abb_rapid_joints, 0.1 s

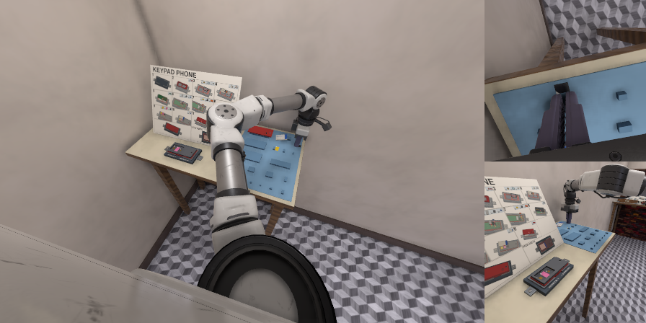R joints -31 98 98 79 81 84 48, 835 -79 12, 0 1 -100, -100 8 0, 4. Torso joints 566. Camera 244 21 530, 62 17 -77, 27 -96 0
MoveAbsJ [-31.4,98.0,97.9,79.1,81.2,84.0,47.8], vmax, fine, tool0;
g_MoveTo 4.1;
Set_torso [566.1];

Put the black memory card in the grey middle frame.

MoveAbsJ [-30.9,97.9,98.0,79.1,81.2,83.9,47.3], vmax, fine, tool0;
g_MoveTo 7.0;
